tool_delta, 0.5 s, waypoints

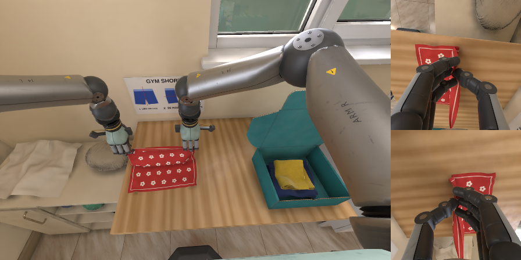R -20 575 417, -1 100 1, 7 1 -100, 0, tips 0 -5 143, 23 3 144, 0 11 147, -23 3 145. L -295 576 396, 1 100 0, -8 0 100, 0, tips 0 5 143, 23 -2 145, 0 -11 148, -23 -2 145. Base. Camera 714, 0 75 66, 100 0 0

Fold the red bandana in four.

R502560535513500500500t500505498i500500500m500492497r500500499 L498433536487499499500t500494497i500500500m500510496r500500500 B500500500
